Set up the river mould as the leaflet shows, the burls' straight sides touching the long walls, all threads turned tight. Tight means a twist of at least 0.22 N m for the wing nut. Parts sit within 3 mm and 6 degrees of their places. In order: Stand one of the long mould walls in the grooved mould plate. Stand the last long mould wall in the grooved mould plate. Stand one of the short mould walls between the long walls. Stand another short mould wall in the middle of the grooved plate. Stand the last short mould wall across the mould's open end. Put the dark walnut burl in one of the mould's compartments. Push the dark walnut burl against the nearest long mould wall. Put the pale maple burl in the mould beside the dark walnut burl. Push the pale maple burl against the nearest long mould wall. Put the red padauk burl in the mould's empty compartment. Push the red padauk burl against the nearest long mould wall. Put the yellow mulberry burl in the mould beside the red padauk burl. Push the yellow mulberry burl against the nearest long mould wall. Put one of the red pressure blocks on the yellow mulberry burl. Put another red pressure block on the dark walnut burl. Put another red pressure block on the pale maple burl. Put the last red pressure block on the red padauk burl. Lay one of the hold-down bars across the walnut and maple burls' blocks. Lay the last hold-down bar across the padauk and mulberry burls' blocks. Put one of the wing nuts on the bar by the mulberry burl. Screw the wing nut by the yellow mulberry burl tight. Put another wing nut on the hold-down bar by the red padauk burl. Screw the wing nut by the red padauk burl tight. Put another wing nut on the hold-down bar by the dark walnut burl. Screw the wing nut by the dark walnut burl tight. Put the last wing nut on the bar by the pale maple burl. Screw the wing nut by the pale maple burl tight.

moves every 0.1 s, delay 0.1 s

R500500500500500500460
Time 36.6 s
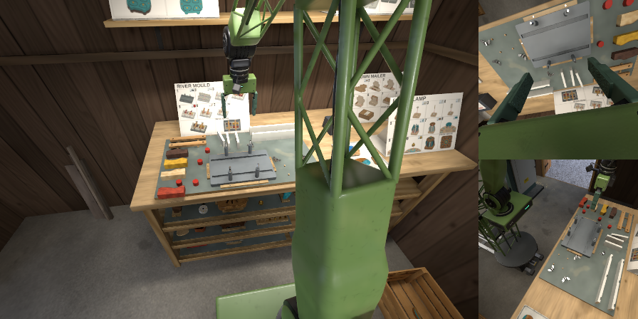C543 R499597422500600500401500484104e526475326

R502502503500502500460
R505505507500504500460
R512512518500511500460
R521519530500519500460
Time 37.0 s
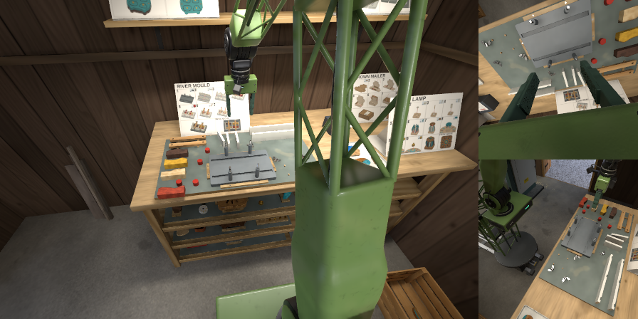C543 R501599424500600500401500489069e526476328

R527526540500524500469
R530529545500527500500
R531530545500528500500
R531530546501528500500
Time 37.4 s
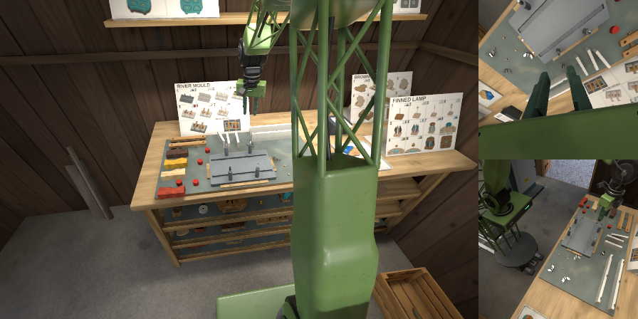C542 R513610441500600499403500526031e529482343

R531529546501528500500
R531529546501528499500
R531530546500528499500
R531530545501528500500
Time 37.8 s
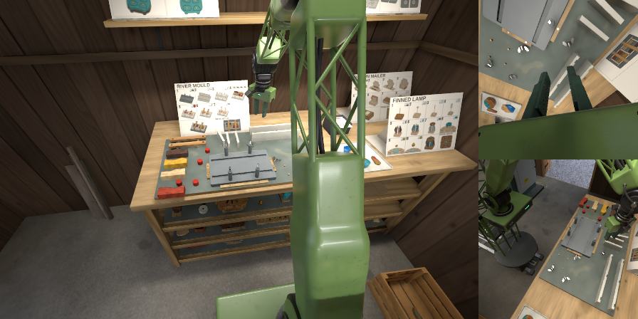C543 R526622461500600499422500563031e533494363

R532530546501528500500
R531529545501528500500
R530530545501528500500
R530529545501527500500
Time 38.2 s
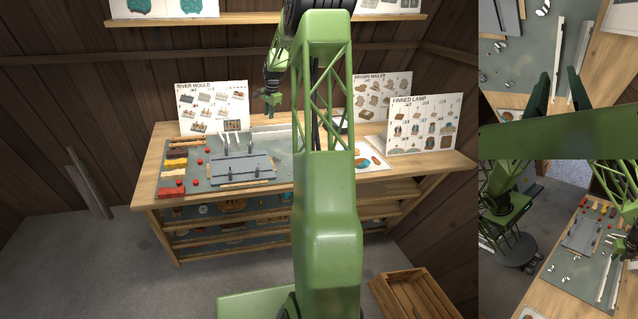C543 R539635480500600500455500589031e540508381

R526527538500523499500
R518525527500516499500
R509522515501509500500
R504522506
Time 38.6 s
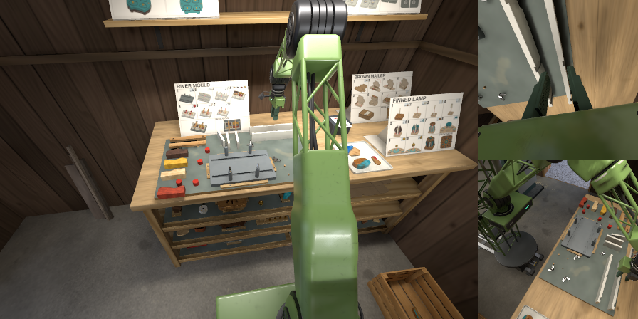C543 R549646495500600499483501599031e546522395

R501517501501501500500
R499509500
hold
hold
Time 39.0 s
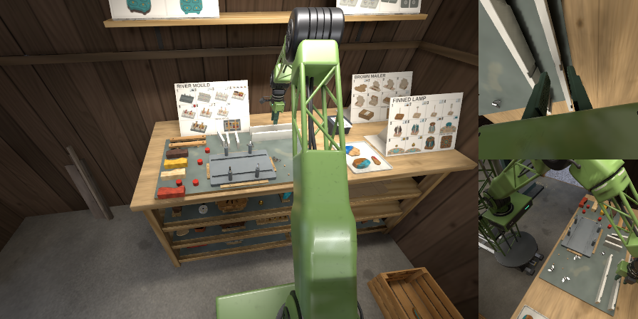C543 R549652495500600500485500599031e547526399

R500501500
R500507501
R499515501
R499522501
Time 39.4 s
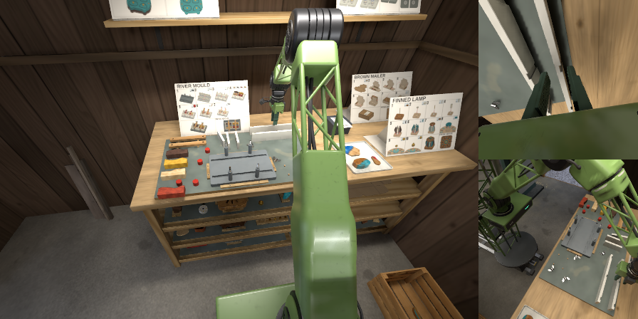C542 R549654496500600500485500599031e547526399

R499525500
R500521500
R500515500
R500506499
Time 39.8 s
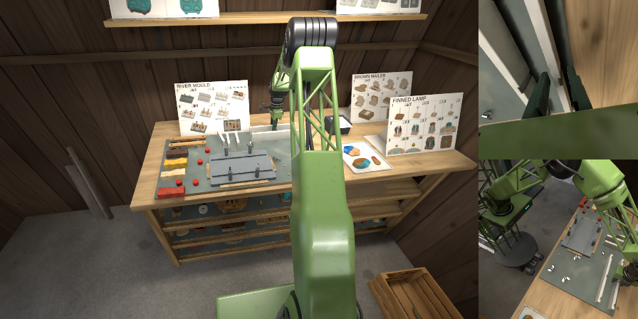C543 R549664496500600500485500599031e547531402

R500502500500500499468
hold
R500500500500500500500
hold
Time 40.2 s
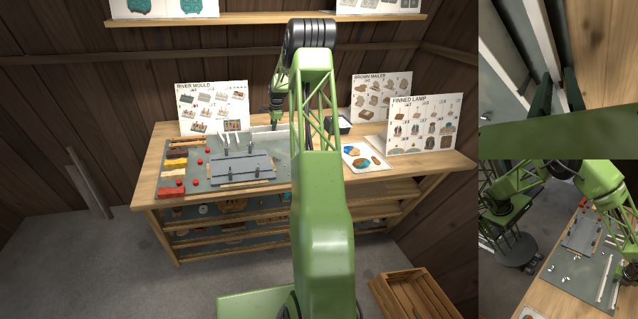C543 R549665496501600500485500599015e546532403

hold
hold
R500499500
R500496500
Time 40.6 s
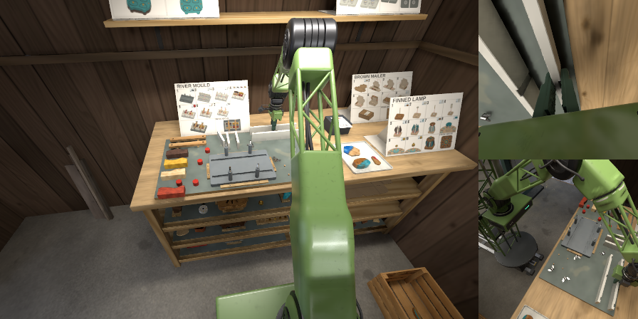C543 R549665496500600500485500599011e546532403

R499489498
R495475490
R489461479
R481453464
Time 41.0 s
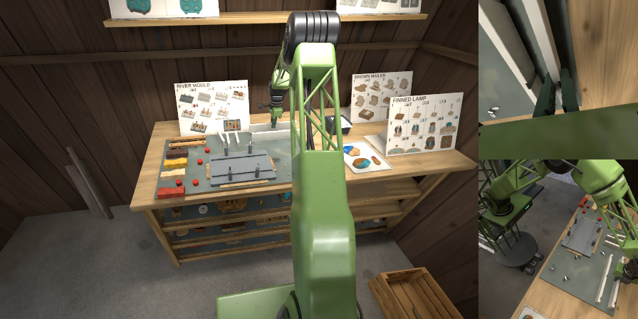C543 R548658493500600500485500599011e546528400

R476453452
R473461446
R472472446
R472486446
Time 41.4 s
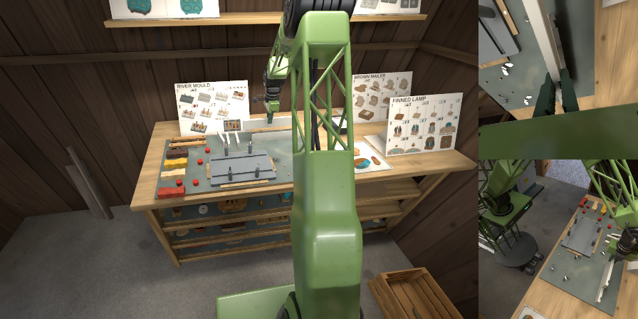C542 R537640473500600501485499599011e540509382

R472494445
R472499446
R472500446
R472500446
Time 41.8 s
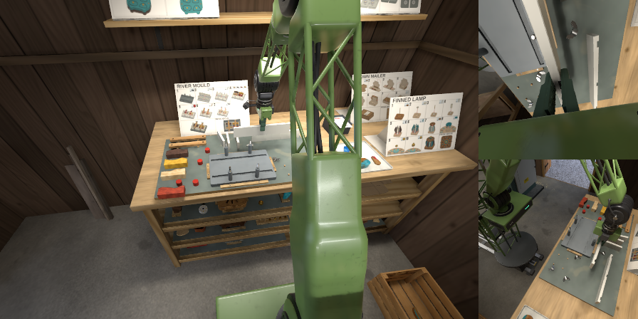C543 R525637449500600501485499599011e534496367

R472500446
R472503446
R473509446
R474520447
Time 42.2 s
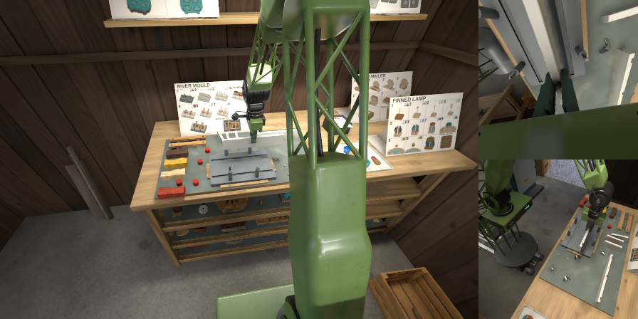C543 R514639426500600501485499599011e528488353

R475531450
R481536463
R488533476
R494523489
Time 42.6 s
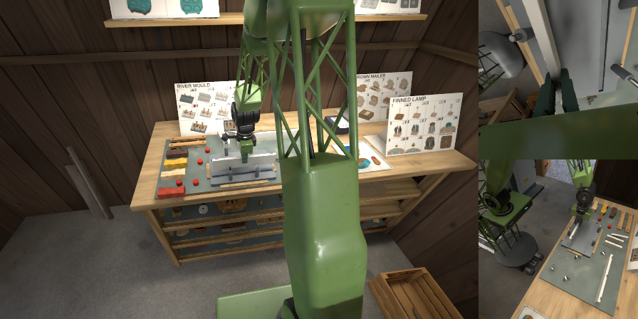C542 R504652408501600500485500599011e520488351

R498513496
R500505500
hold
hold
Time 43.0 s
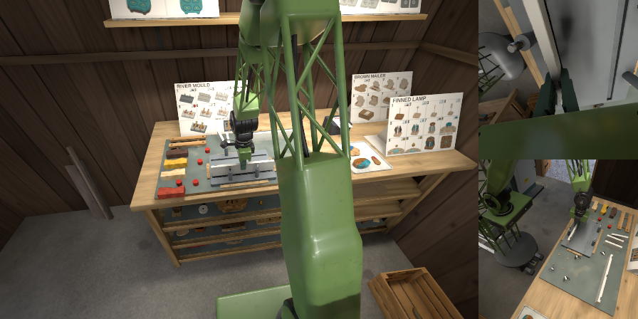C543 R503657406500600500485500599011e518491355

hold
R500503500
R500506500
R500507500
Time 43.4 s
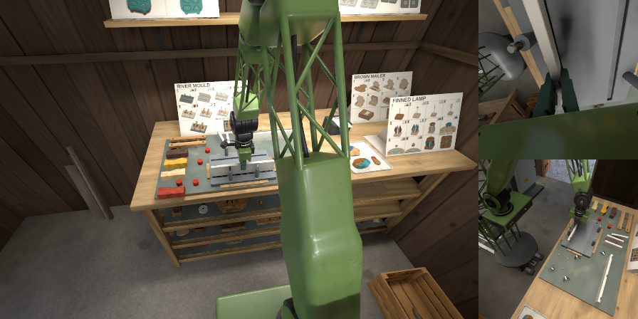C543 R503658406500600500485500599011e517491356

R500506500
R500507500
R500507500
R500505500
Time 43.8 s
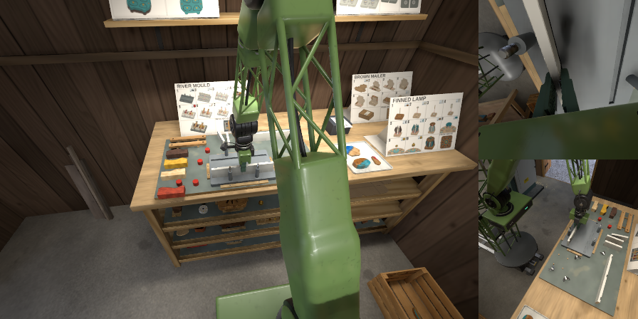C543 R504661406501600500485500599011e517493358

R501504500
hold
hold
R500501500500500499514
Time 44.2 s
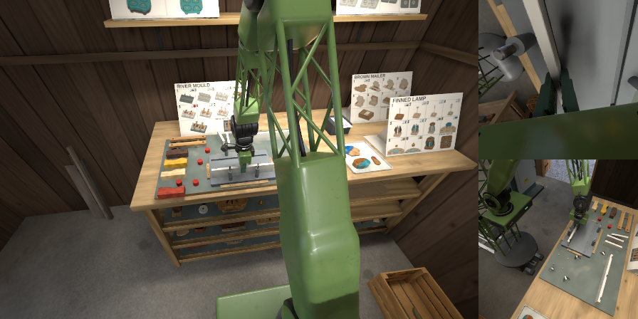C543 R503662406500600500485500599011e517493359

hold
hold
hold
R500498500500500500500
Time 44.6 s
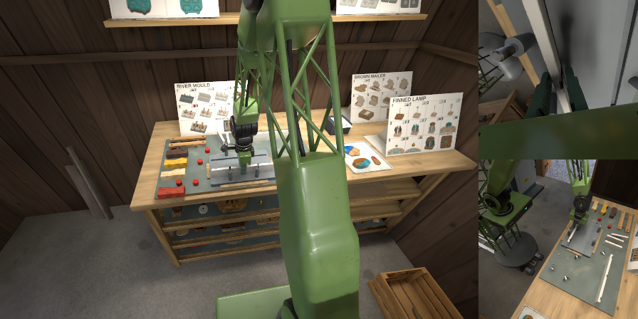C543 R503662406500600500485500599025e516494360

R500491500
R501482501
R503471504
R507467510500500500506
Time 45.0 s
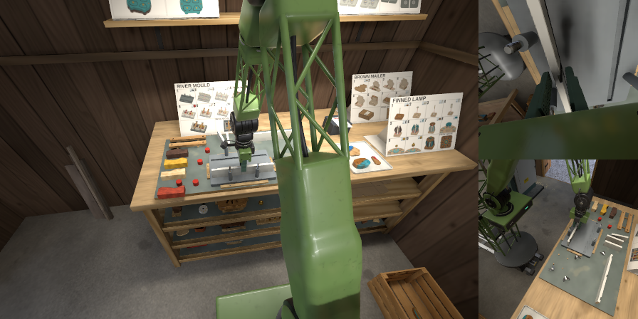C543 R504657406500600500485500599025e517491356

R516476524
R526490539
R532499550
R535500553
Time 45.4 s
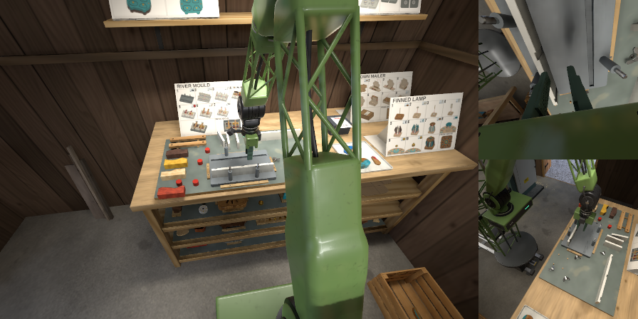C543 R512648419500600500485500599031e524489353

R535501554
R535501554
R535500553
R536501553
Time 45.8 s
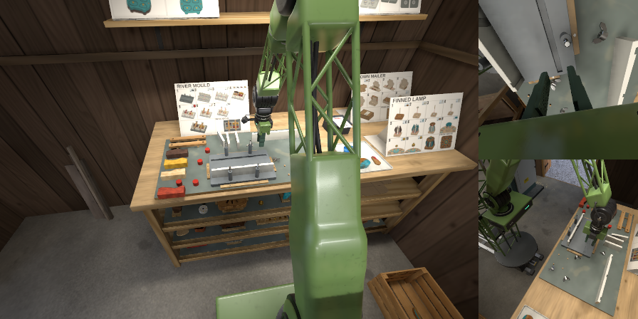C543 R527648442500600499485501599031e533496366

R536501554
R535501554
R534500553
R532500549
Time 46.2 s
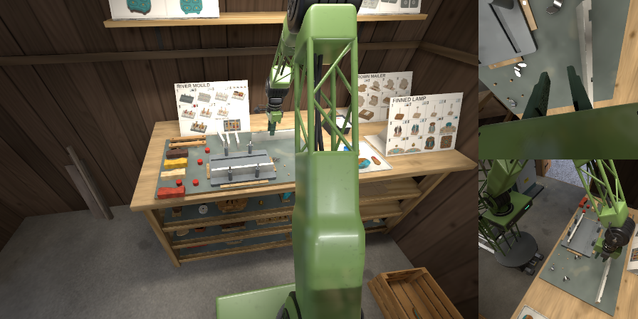C543 R542648465500600499485501599031e541505378

R525501538
R516502525
R507507512
R502513504
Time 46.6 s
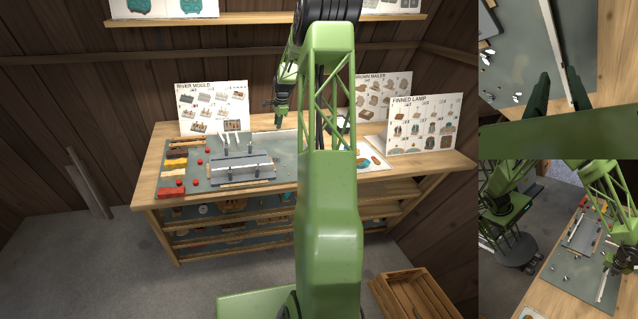C543 R552649479500600500485500599031e548514388

R500510500
hold
hold
hold
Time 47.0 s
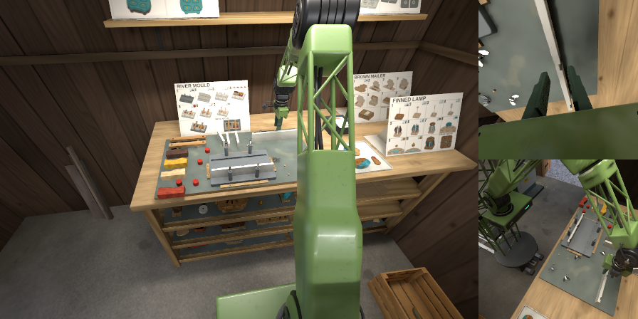C543 R552652480500600500485500599031e548516390

R500505500
R500510500
R500516500
R500519500
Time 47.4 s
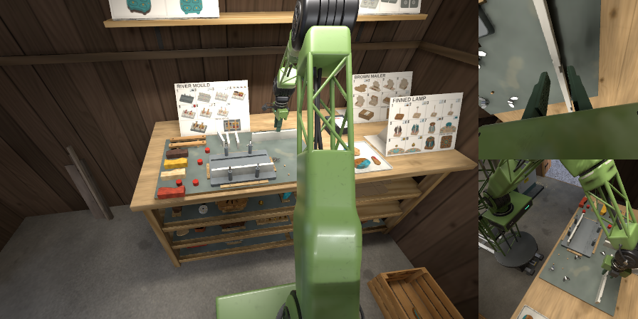C543 R552655479500600500485500599031e548517390

R500521500
R499520500
R499515500
R500509500
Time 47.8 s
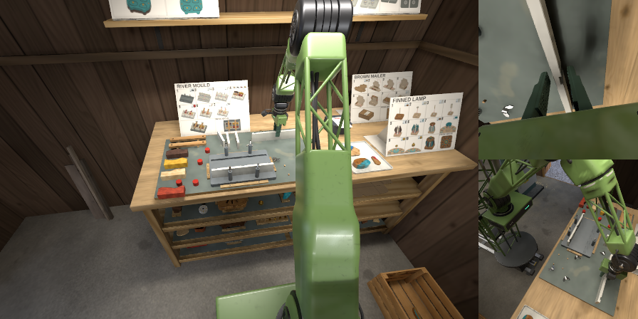C543 R552663479500600500485500599031e548521394

hold
R500500500500500500468
hold
R500500500
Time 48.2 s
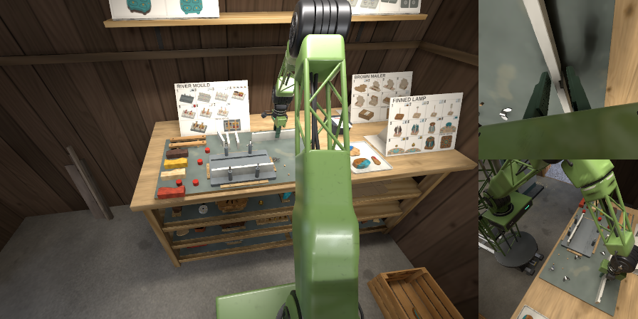C543 R552665480500600500485500599024e548522395

hold
hold
hold
R500499499
R500495499
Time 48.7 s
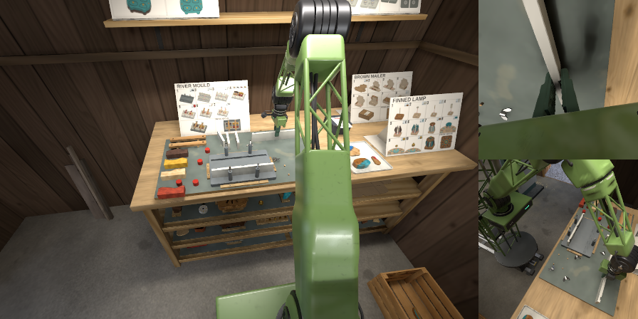C543 R552665480500600500485500599011e548522395

R499488499500499500500
R495473496500492500500
R491460492500484500500
R484451486500474500500
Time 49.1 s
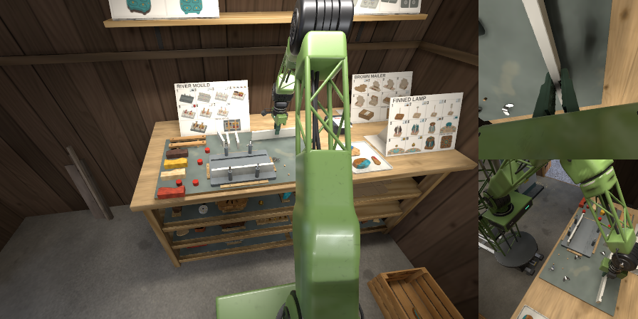C543 R551659478500600500480500598011e547519392

R480451483500465500500
R477457480500461500500
R477466480499460500500
R476481480499460500500
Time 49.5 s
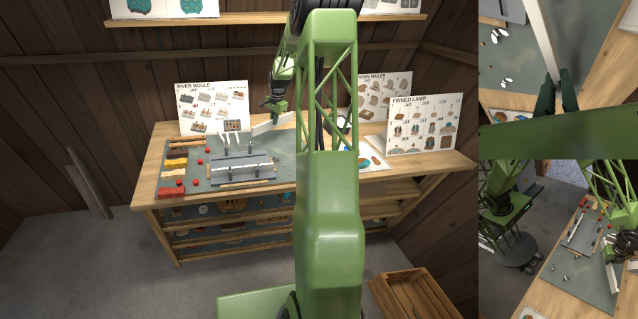C542 R543639472500600501437499578011e543506379

R477493480500460500500
R477498480500461500500
R477499480499461500500
R477499480499460500500
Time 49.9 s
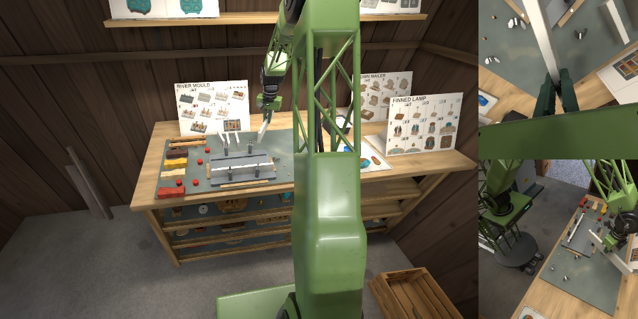C543 R533634463500600501404500529011e537500372

R477500480500460500500
R477500479500460500500
R476499480500460500500
R477499480500460500500
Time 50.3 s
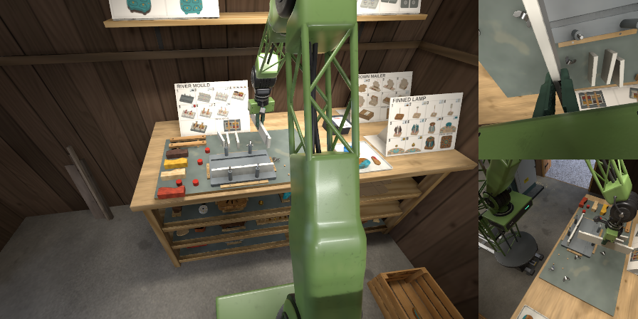C543 R523634454500600500405500469011e532496366

R477499479499460500500
R477500480499461500500
R476499480500461500500
R477499480500460501500
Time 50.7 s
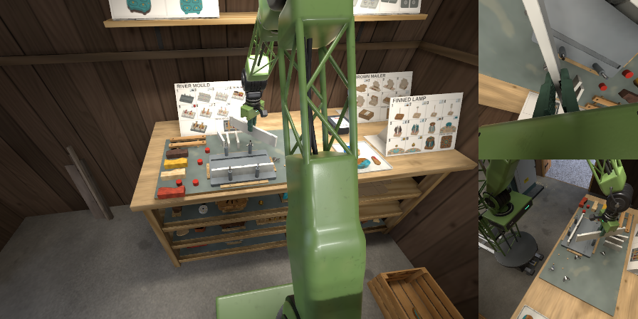C543 R513634445500600500439500421011e527493361

R477501479499460500500
R479507481500463500500
R480514483500467500500
R487525489500478500500
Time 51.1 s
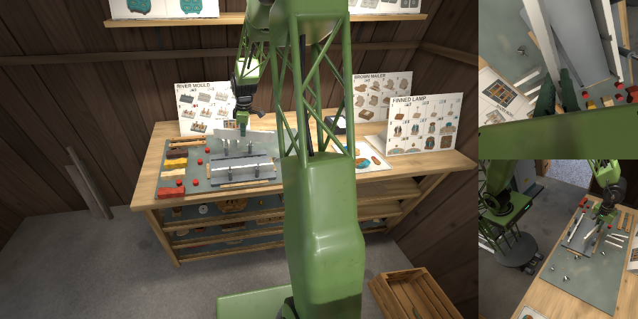C543 R503636437500600500493500400011e522491357

R493535495500489500500
R498539498500496500500
R500536499
R500525500
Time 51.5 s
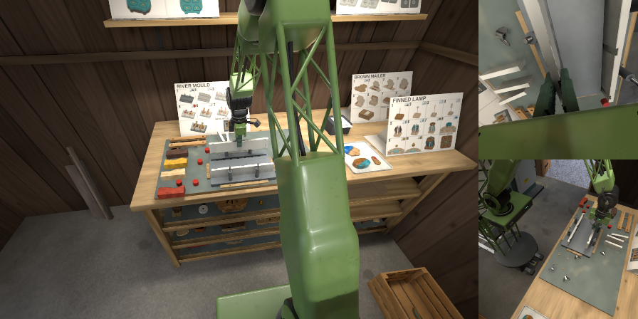C543 R499649434500600500515500401011e517496363

R500514500
hold
R500501500
hold
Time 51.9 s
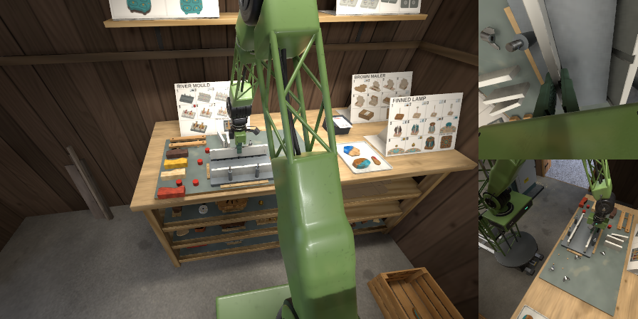C543 R499657434500600500515500401011e516500368

hold
R501502500
R501505501
R500507501
R500507501
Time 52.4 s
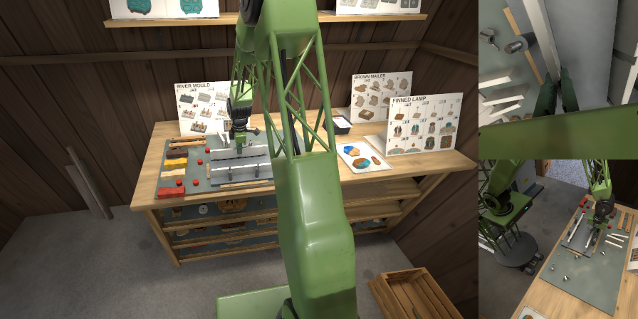C543 R499658434500600500515500401011e516500369

R500507500
R500507500
R500505500500500500500
R500503500
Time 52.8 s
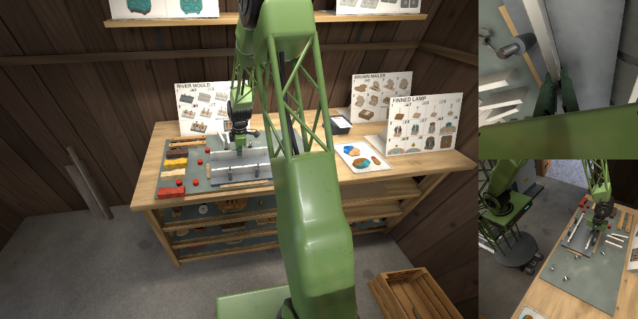C543 R499661434500600500515500401011e515502371

hold
hold
R500501500500500500514
hold
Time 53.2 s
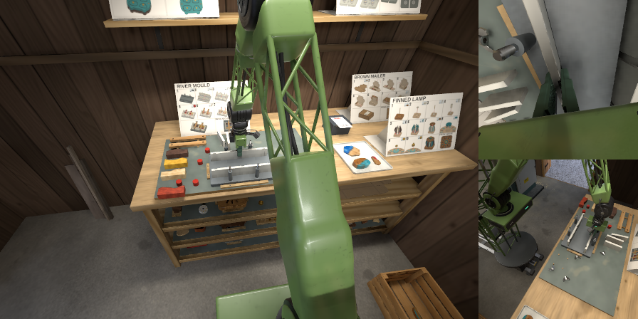C543 R499662434500600500515500401011e515502371

hold
hold
R500498500
R500489500
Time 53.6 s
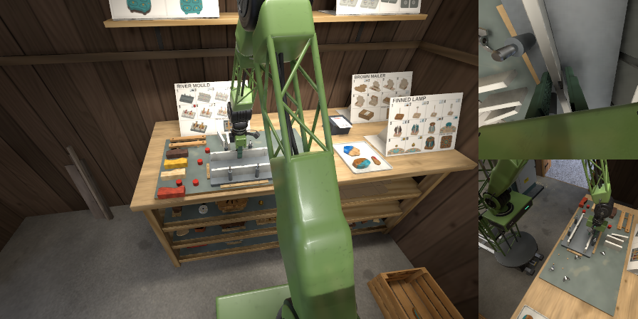C543 R499662434500600500515500401025e515503372

R499479501500501500500
R498474505500506500500
R496476512500513500500
R491485523499524500500
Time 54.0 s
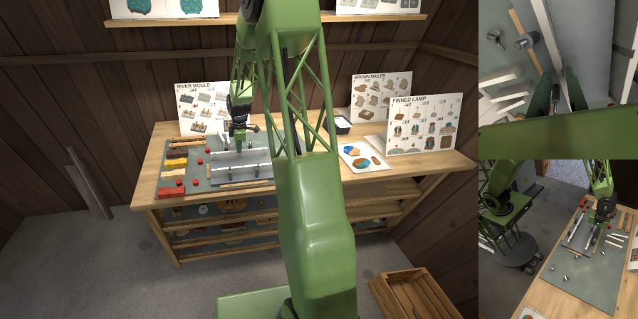C543 R499653435500600500509500400025e516499367

R487495532499535500500
R485502537500540500500
R486500537501540500500
R486500537500540500500
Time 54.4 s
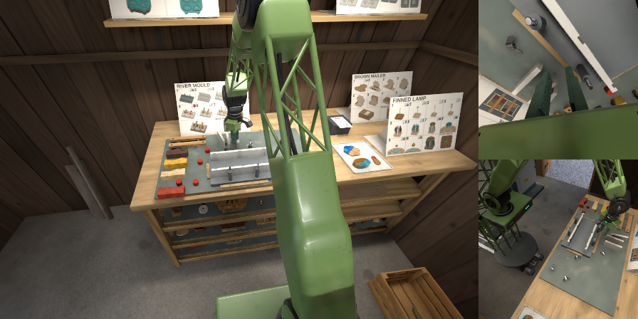C543 R493651449500600500459500409025e514503371

R485501538500540500500
R485501537501540500500
R485500536501540500500
R487500535500538500500
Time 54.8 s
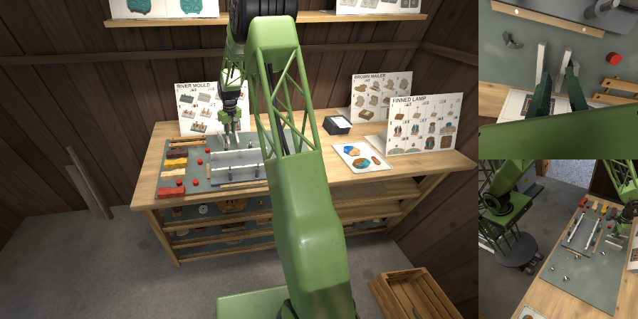C543 R487651465500600500415500448025e511511380

R489501527500530500500
R493502518501520500500
R497507508501509501500
R499513503
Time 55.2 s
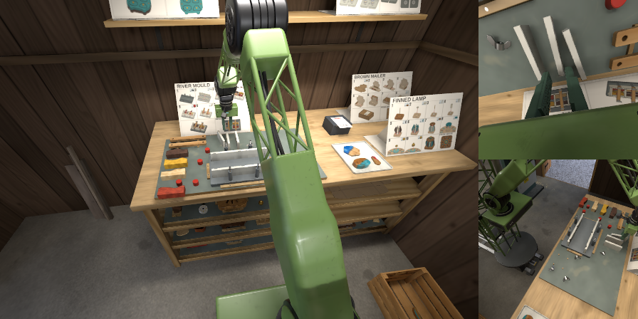C542 R483651475500600500401500485025e508518387

R500509500
hold
hold
R500501500
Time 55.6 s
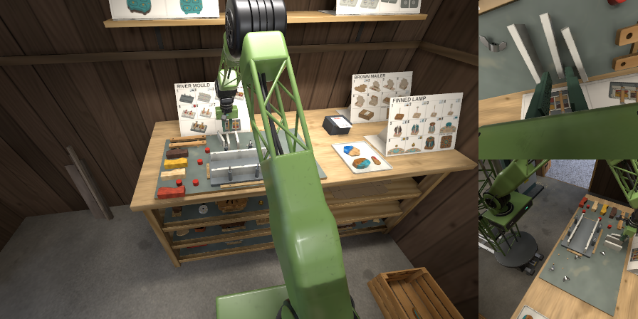C543 R483654475499600500401499485025e508520388

hold
hold
R500503500
R499509500
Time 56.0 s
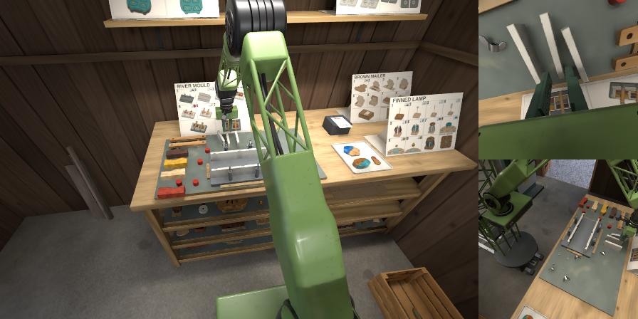C543 R483655475499600500401499485025e508520388

R499517500
R499523500
R500522500
R500516500
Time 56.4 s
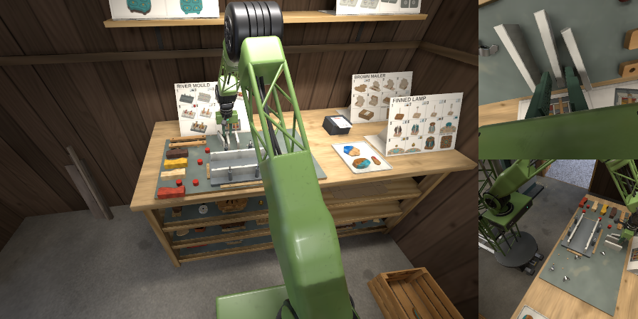C543 R483662475500600500401499485025e507523391

R500508500
R500503500
hold
R500500500500500499474
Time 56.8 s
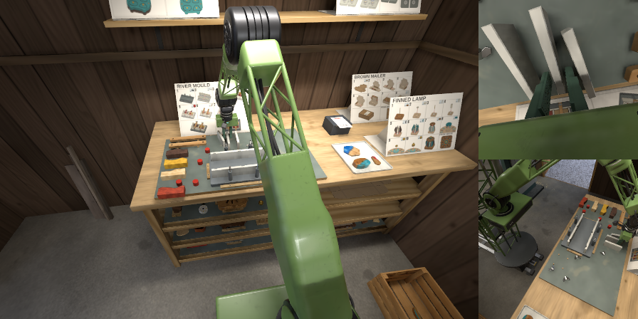C543 R483666475499600500401499485025e507525393

hold
hold
hold
hold
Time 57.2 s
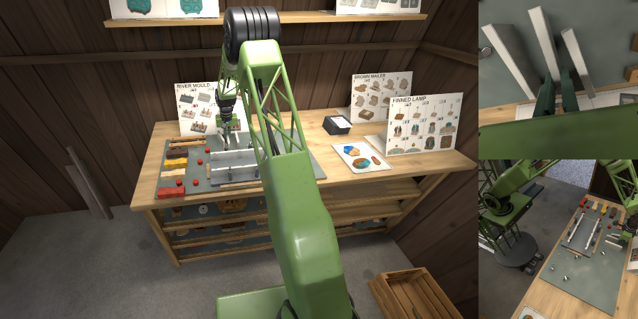C543 R483666475500600500401500485011e506525393

R500497500
R500492500
R500480499
R500466498
